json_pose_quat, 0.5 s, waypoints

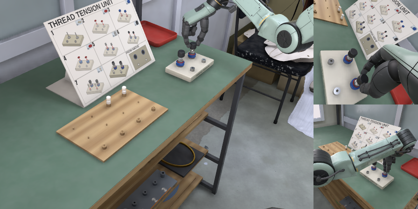R 679 -86 93, 0 0 -100, 68 73 0, 10, tips 13 35 149, 27 74 150, 8 54 84, -13 50 74. Camera 4 1029 721, 48 -64 -59, -77 -63 6
{"arm": {"position": [0.679, -0.086, 0.093], "rotation": [0.001, -0.367, -0.930, 0.000], "gripper": 0.010, "thumb": [0.013, 0.035, 0.149], "index": [0.027, 0.074, 0.150], "middle": [0.008, 0.054, 0.084], "ring": [-0.013, 0.050, 0.074]}}

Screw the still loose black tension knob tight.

{"arm": {"position": [0.679, -0.087, 0.094], "gripper": 0.018, "thumb": [0.019, 0.029, 0.149], "index": [0.021, 0.081, 0.150]}}
